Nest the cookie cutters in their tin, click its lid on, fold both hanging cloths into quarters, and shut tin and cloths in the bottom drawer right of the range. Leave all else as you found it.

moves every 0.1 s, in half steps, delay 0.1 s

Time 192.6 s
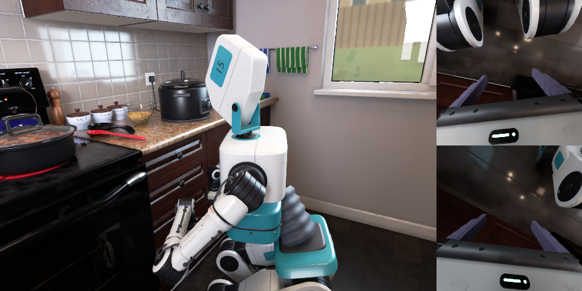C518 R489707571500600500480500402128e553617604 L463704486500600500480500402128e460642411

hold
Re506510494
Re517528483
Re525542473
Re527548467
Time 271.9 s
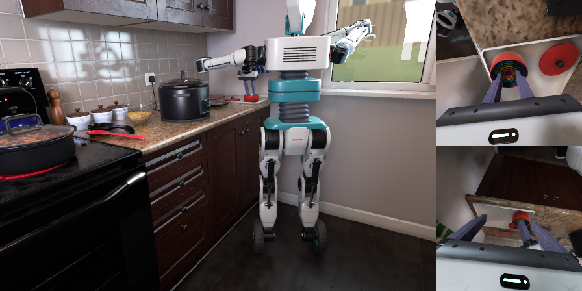C518 R608537727446577534447500415128e716465691 L556566737518594529416500554036e476511685

hold
hold
hold
hold
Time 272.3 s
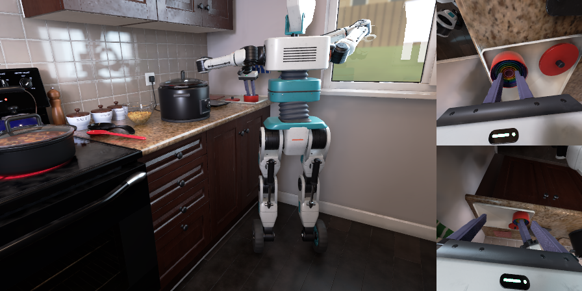C518 R608537727446577534447500415128e716465691 L556566737518594529416500554033e476511685

L500484500
L498468502
L490464508498498500500
L477468515494498504500
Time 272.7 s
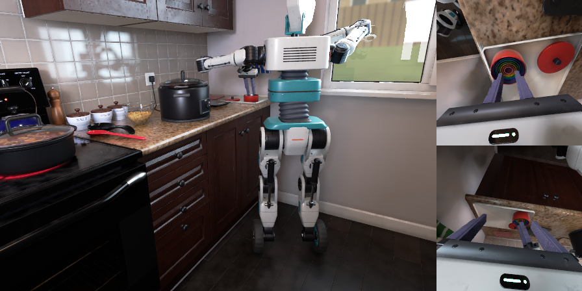C518 R608537727446577534447500415128e716465691 L555560738518594528415500553033e476509685

L459482528490500508500
L445496538486500509500
L436502542484500509500
L434504544484500511500e509492518
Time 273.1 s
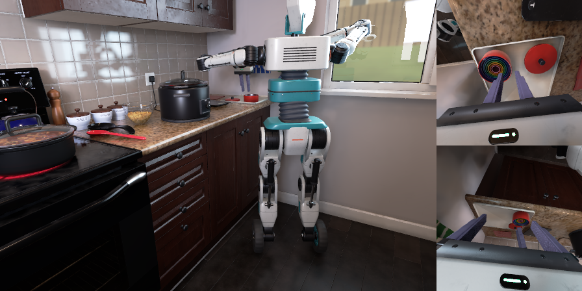C518 R608537727446577534447500415128e716465691 L543558745512598518415501553033e477508687

L434504544484500511500e513494523
L436504542484500511500e515496525
L438508540484500511500
L443512538488500512500
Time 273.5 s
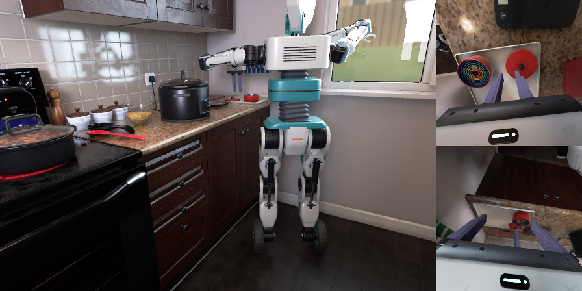C518 R608537727446577534447500415128e716464692 L529559755504600505415501553033e481506693

L461526527492500508500
L479536515496500506500
L490536506
L498530502
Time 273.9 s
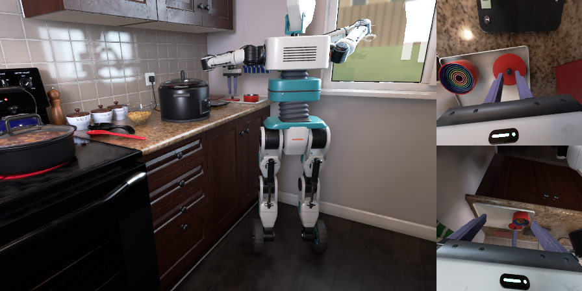C518 R608537727446577534447500415128e716464692 L523566759500600500416500553033e483508696

L500524500
L500518500
L500516500
L500516500
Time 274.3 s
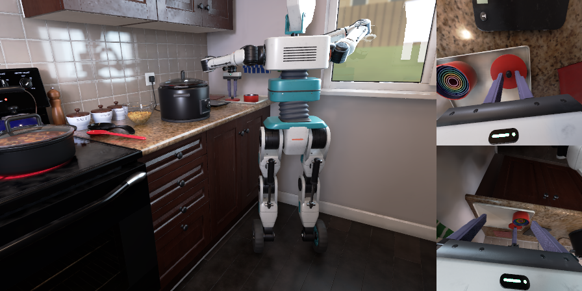C518 R608537727446577534447500415128e716464692 L523571759500600500415500553033e483510695

L500518500
L500516500
L500510500
hold
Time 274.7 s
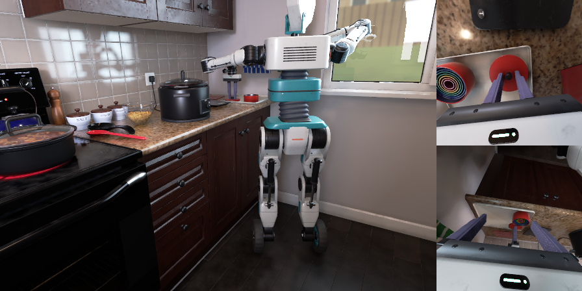C518 R608537727446577534447500415128e716464692 L523574759500600500415500553033e483511695

L500500500500500500467
hold
hold
hold
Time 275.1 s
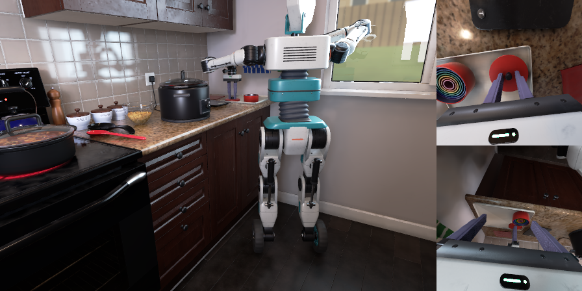C518 R608537727446577534447500415128e716465692 L523574759500600500415500553027e483511695

hold
L500502500
hold
hold
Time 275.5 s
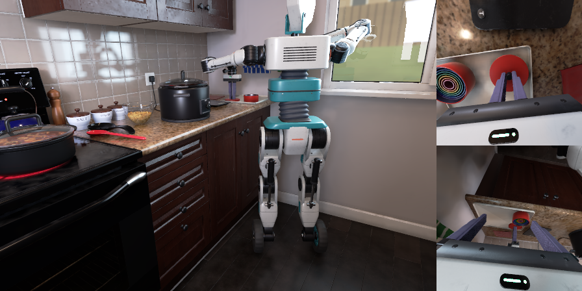C518 R608537727446577534447500415128e716465692 L523574759500600500415500553016e483511695

L500488500
L500474500
L500458500
L502448500
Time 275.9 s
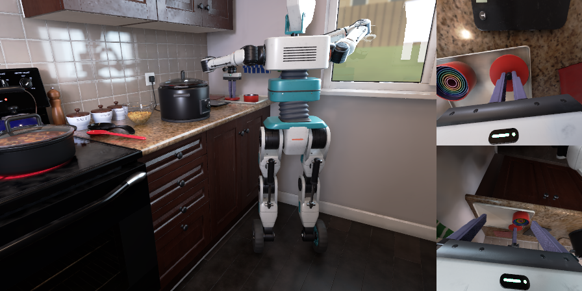C518 R608537727446577534447500415128e716465692 L523568759500600500415500553016e483509695

L502442500
L506446496498500500500
L521460485e502482506
L535476475
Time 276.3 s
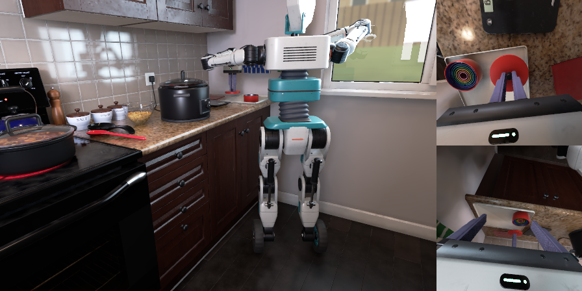C518 R608537727446577534447500415128e716465691 L525557757500600500415500553016e484505697

L545490468
L551498466
L553500464
L553500462
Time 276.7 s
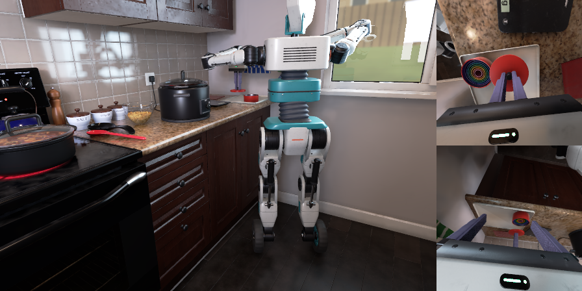C518 R608537727446577534447500415128e716465691 L536556750500600500415500553016e485506698

L553500462
L553500464
L553502464
L551502464
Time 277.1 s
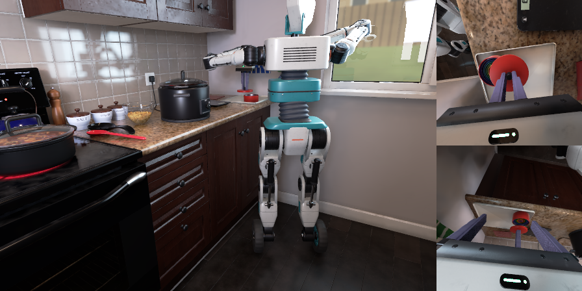C518 R608537727446577534447500415128e716465691 L547556742500600500415500553016e487506700

L541506470
L531512479
L516518491
L506520496
